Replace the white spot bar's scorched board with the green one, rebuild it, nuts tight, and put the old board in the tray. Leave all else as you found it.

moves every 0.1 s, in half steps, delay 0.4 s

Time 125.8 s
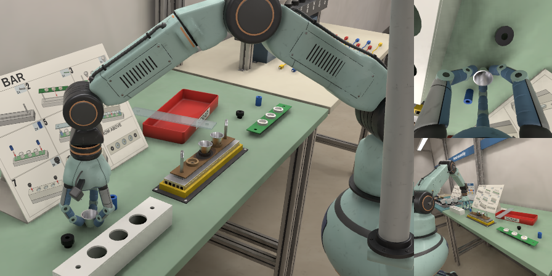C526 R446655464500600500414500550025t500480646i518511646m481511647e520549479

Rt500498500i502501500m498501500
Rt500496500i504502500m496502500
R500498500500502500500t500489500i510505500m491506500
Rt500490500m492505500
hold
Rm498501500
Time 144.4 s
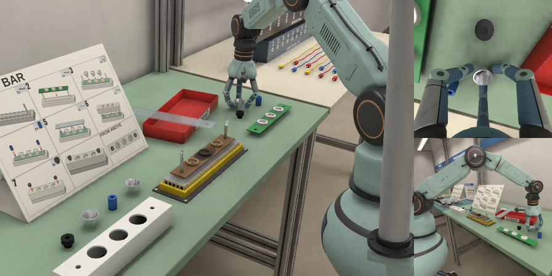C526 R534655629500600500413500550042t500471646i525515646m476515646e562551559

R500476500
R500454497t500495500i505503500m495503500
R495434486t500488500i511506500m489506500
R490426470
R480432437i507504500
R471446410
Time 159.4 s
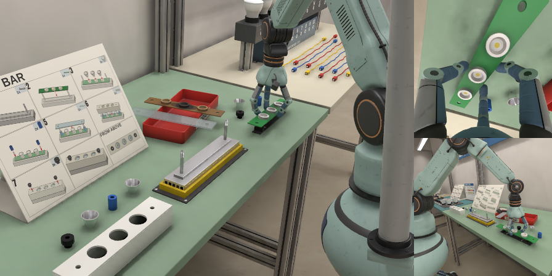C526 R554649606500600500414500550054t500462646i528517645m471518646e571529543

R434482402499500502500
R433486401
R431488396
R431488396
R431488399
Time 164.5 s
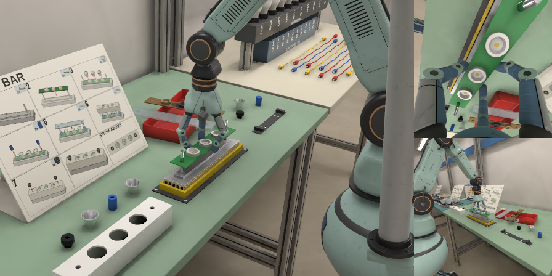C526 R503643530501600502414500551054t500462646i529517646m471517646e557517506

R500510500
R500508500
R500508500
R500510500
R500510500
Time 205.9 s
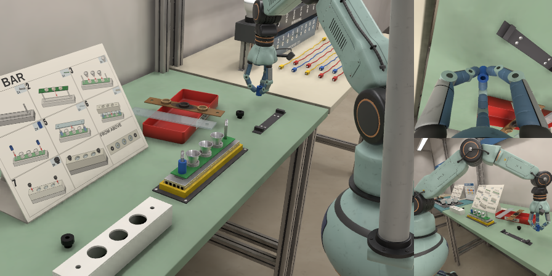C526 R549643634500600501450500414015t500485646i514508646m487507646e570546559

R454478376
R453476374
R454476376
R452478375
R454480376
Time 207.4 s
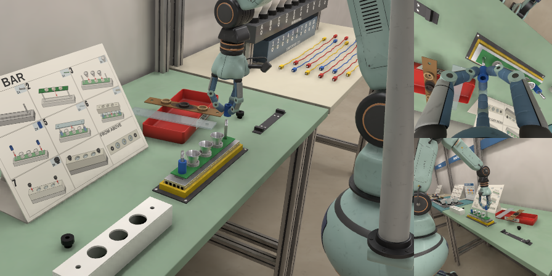C526 R519628552501600500450501414015t500485646i514508646m487507646e571511507

hold
R500502500
R500504500
R500506500
R500508500
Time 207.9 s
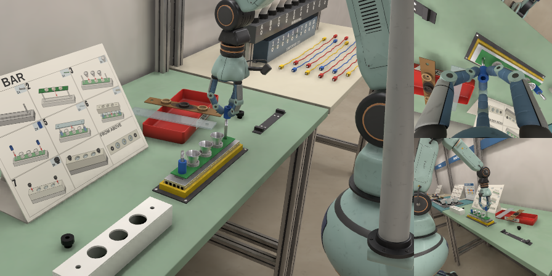C526 R519629552500600500450500414015t500485646i514508646m487508646e570512508

R500510500
R500510500
hold
hold
hold
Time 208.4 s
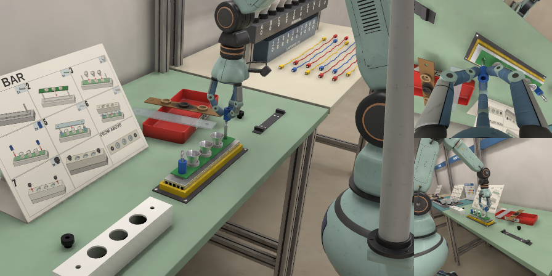C526 R519631552500600500450500414015t500485646i514508646m487508646e570512508

R500516500
R500534500
R500544500
R500544500
R500540500
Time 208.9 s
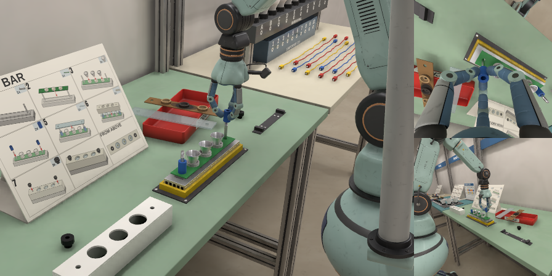C526 R519632552500600500450500414015t500485646i514508646m487508646e569512509

R500532500
R500518500
R500506500
hold
hold
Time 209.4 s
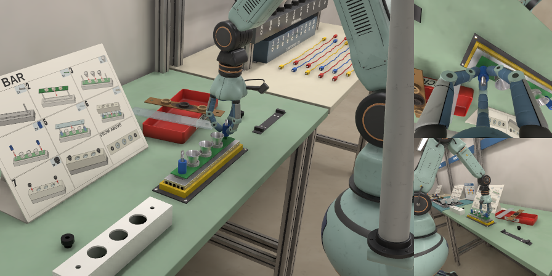C526 R519643552500600500450500414015t500485646i514508646m487508646e564516513

Rt500504498i495497498m504497498
R500500500500498500500t500501499i498499499m501499499
Rt500499500i501501500m499501500
R500500500500500500500t500497500i503502500m497502500
Rt500495500i505502500m496503500
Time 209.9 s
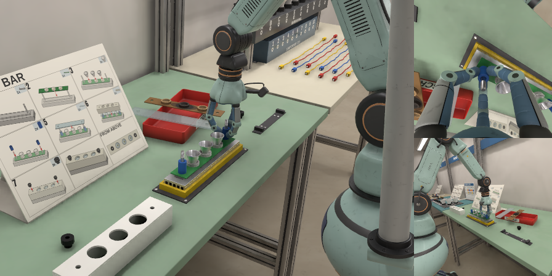C526 R519644552500600500450500414015t500485646i514508646m487508646e563517514

Rt500491500i507504500m493504500
Ri505503500
Rt500496501m496502501
R500496500t500499501
R500476500
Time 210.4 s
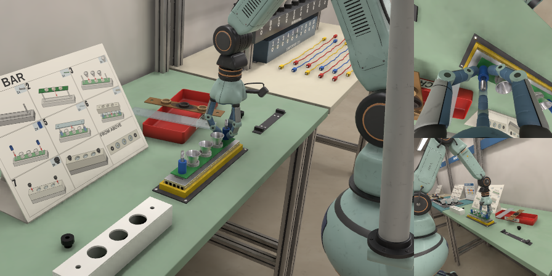C526 R519644552500600500450500413023t500481646i518510646m483510646e563517514

R500454500
R501442498
R498440503t500494500i505503501m495503500
R479452517500498500500t500482500i515509501m485509500
R456468532500496500500t500480500i518511500m482510500
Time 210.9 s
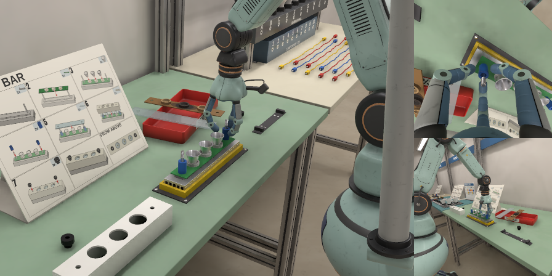C526 R519641552500600500450500413033t500475647i522512646m478513647e564516513

R429490549500492500500
R407506565500488500500
R400516572500488500500
R400522572500488500500t500499500
R406528567502486501500
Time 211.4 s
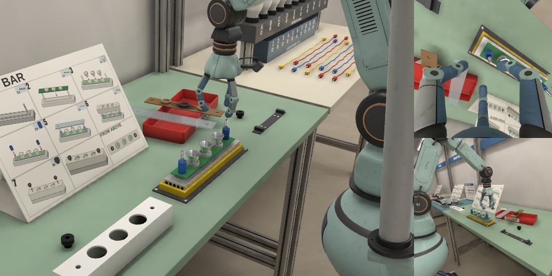C526 R513628556500600500452500412066t500458647i535520647m465520647e567514510

R418532558502488501500
R444534540500490503500
R469532524500492503500
R487518510
hold
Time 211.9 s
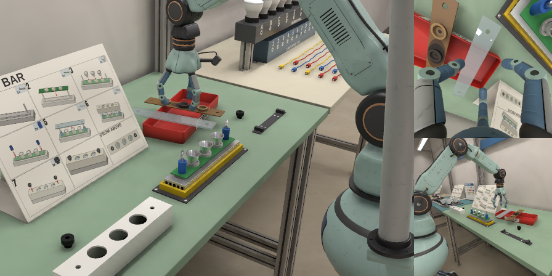C526 R487634574501600500463500407076t500454647i540523646m460523647e548530525

R500500500
hold
hold
R500526500
R500550500
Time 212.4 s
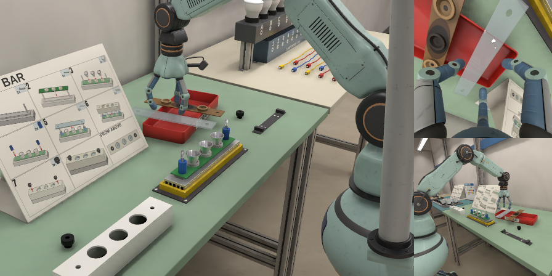C526 R480639579500600499467499406076t500454647i540523646m460523647e541539530

R500554500
R500538500
R500520500
hold
hold
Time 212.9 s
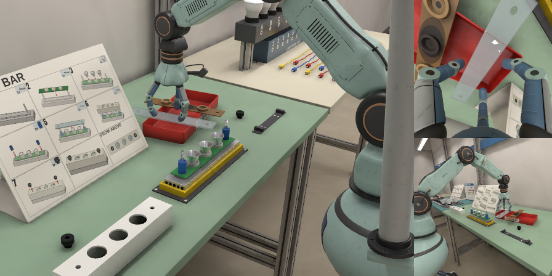C526 R481646579500600499467500406076t500454647i540523646m460523647e540541531

Rt500506500i495497500m505497500
Rt500512500i490494500m511494500
Rt500512500i490494500
Rt500504500i490494500m509495500
Rt500503499i498498500m502498499
Rt500507497i496496498m504495497
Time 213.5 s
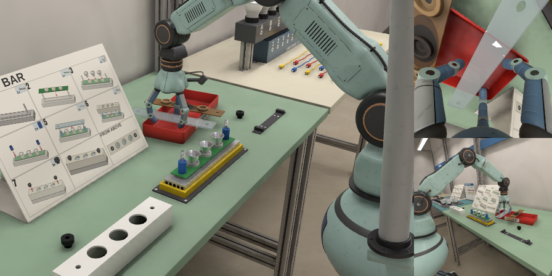C526 R481649579500600500467500406075t500455647i540523646m461523647e539543532

Rt500509497i497496498m504494497
Rt500512497i494493497m507492497
hold
Rt500510498i495493499m506492499
Ri493495498m508494498
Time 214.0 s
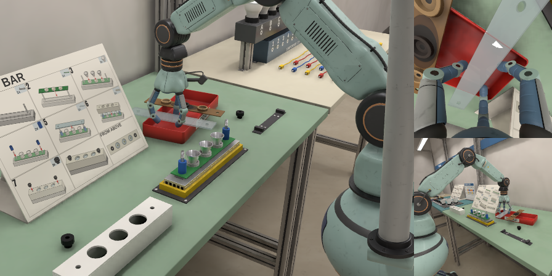C526 R481649579500600500467500406059t500461647i531519647m469520647e539543532

R500496500
R500480500
R500462500i495493499m505494499
R500452500
R500446500
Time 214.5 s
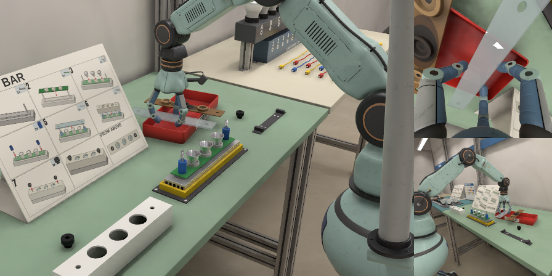C526 R481649579500600500467500406057t500461647i530519646m470519646e539543532

R500446500i497493498m504493498
R501446498501500498500
R500448500
R502446497500506500500
R513456477500540500500m503492498
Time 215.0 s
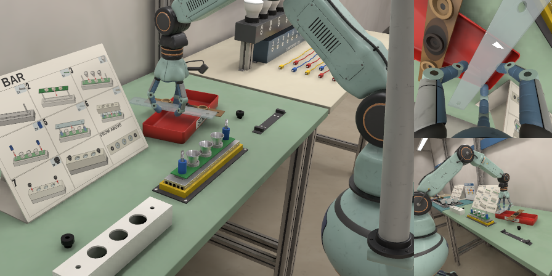C526 R480640579500600500467500406054t500462647i528519646m473519646e541539530

R523466450500574500500
R536482417500590500500
R546496394499592502500
R553504382499596502500
R554510383498594499500
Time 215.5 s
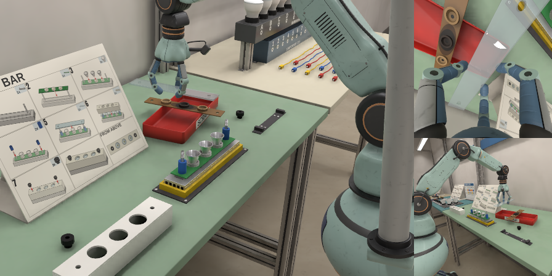C526 R482626577500600500456500410054t500461647i528518645m473519646e546533526

R553514385498594499500t500511498i498493499m502492499
R550520389497594500500
R538530411497594500500
R526536439497588500500
R513530470497556500500
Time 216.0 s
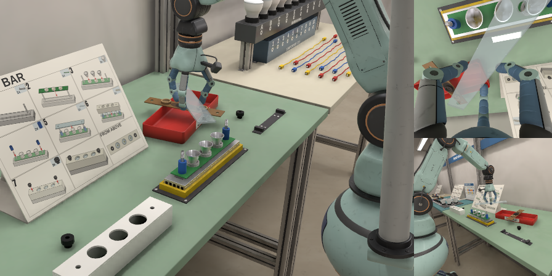C526 R494625550500600501403500475054t500461647i528518645m473518646e558518511

R504518491
R500508500498502499500
hold
hold
hold
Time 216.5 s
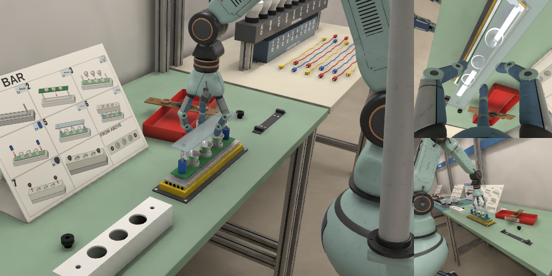C526 R503632530500600500413500550055t500461647i528518645m472518646e564513504

hold
R500500500i499493499m502493498
R500502500
R500504500500498500500
R499508502
R499510502
R500510500
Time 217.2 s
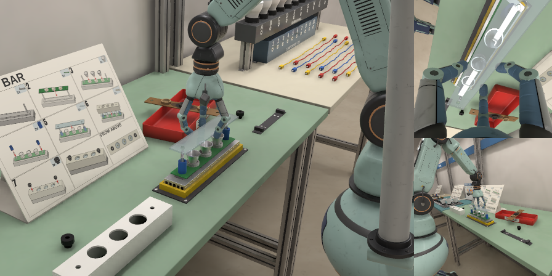C526 R503633530500600500414500550055t500461647i529518646m472518646e563514504

R500508500
hold
hold
hold
R501506498
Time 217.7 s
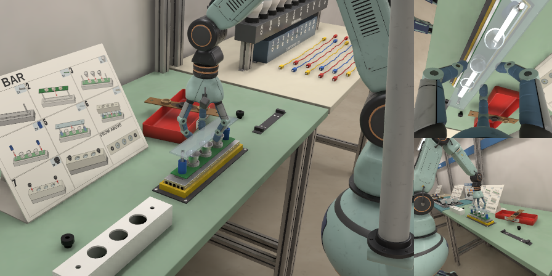C526 R503636530500600500413500550055t500461647i529518646m472518646e562514505

R501514498
R500516500
R499514502
R500510500
hold
hold
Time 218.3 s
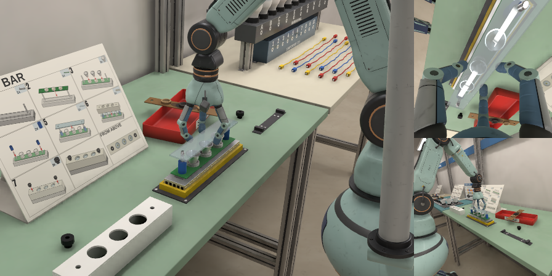C526 R503638530500600500413501550055t500461647i529518646m472518646e561515505

hold
R500502500
R500504500
R500508500
R500508500
R500506500
hold
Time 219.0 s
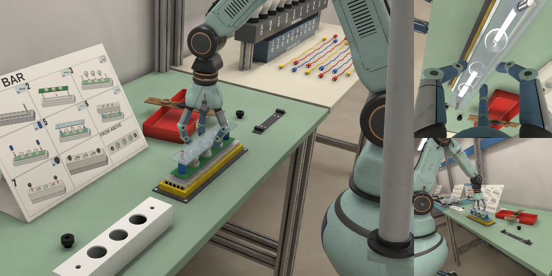C526 R503640530500600500413500550055t500461647i529518646m472518646e560516506

R500500500
hold
hold
R500500500
hold
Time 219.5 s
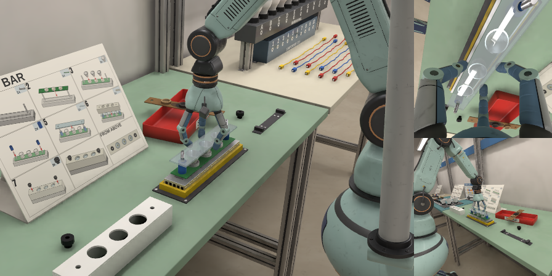C526 R503641530500600500413500550055t500461647i529518646m472518646e559516506

hold
Rt500508499i499496500m501496500
Rt500502500i500499500m500499500
Rt500498500i501501500m499501500
Rt500496500i503502500m497502500
Rt500494500i507503500m492504500
Rt500493499i511504500m489505500
Rt500497499i508503500m491503500
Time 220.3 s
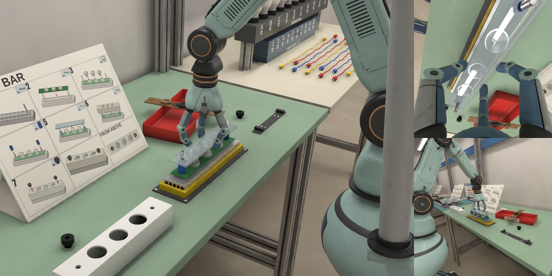C526 R503641530500600500413500550056t500460647i529518646m472518646e559516506

Ri505502501m495502501
R500498500m498500501
R500482500t500501500
R498464496t500495500i506503500m494503500
R492450481t500493500i507504500m493504500
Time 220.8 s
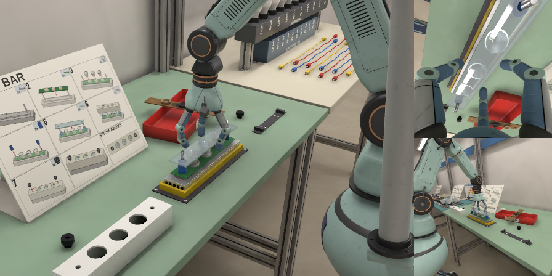C526 R503641530500600500413500550075t500453647i538522646m462523646e559516506

R481446463t500493500
R465460430
R450478404
R444494392500500500500
R445502387
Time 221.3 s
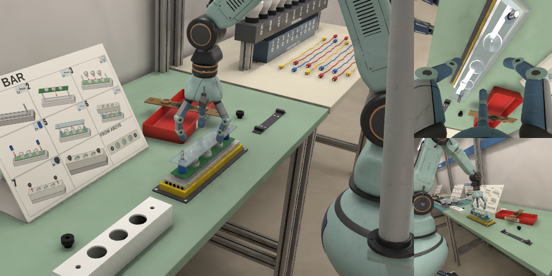C526 R502633527500600500413500550086t500448646i544526647m456526647e563514504

R445506387
R445508387
R445508387499502502500
R444506389
R444506389
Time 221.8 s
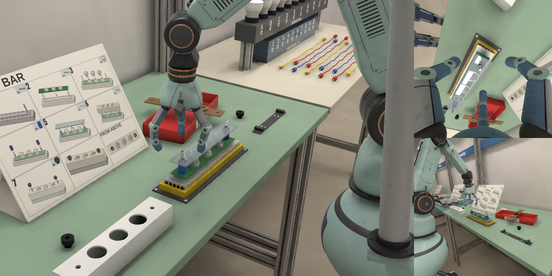C526 R489629501501600501413500550091t500446646i546527647m454527647e560514497

R446508390
R445510387
R447514391
R453526404
R460538421
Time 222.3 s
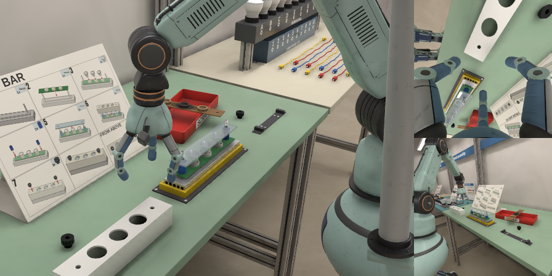C526 R475630471501600501414500551091t500446646i546527647m454527647e547520487

R475542451498500503500
R487538477
R498522493
hold
R500502500
